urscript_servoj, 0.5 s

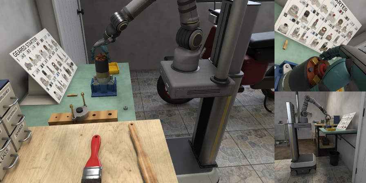R joints -27 9 -21 119 -41 28 70, 496 2 1003, 0 0 -100, 87 -50 0, 81, tips 13 -10 103, 20 88 104, 6 88 105. Torso joints 578. Base. Camera 406 919 1379, -8 -84 -53, -100 10 0
servoj([-0.4785, 0.1617, -0.3692, 2.0724, -0.7210, 0.4928, 1.2199])
rq_move(0)
set_thumb([0.013, -0.010, 0.103])
set_index([0.020, 0.088, 0.104])
set_middle([0.006, 0.088, 0.105])
set_torso([0.578])
set_base([0.000, 0.000, 0.0000])

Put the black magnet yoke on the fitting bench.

servoj([-0.4784, 0.1607, -0.3705, 2.0760, -0.7236, 0.4899, 1.2225])
rq_move(42)
set_thumb([0.013, 0.001, 0.104])
set_index([0.020, 0.078, 0.105])
set_middle([0.006, 0.081, 0.105])
set_base([0.000, 0.000, -0.0001])
